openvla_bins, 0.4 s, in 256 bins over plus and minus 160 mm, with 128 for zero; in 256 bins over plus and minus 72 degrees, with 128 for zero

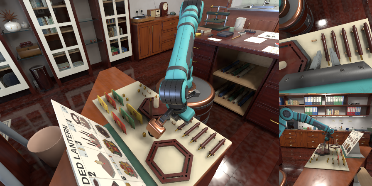R 203 124 641, 39 57 73, 60 44 -67, 28. Base. Camera 546, -5 -81 -58

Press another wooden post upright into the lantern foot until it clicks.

128 139 136 128 128 128 64 128 128 128
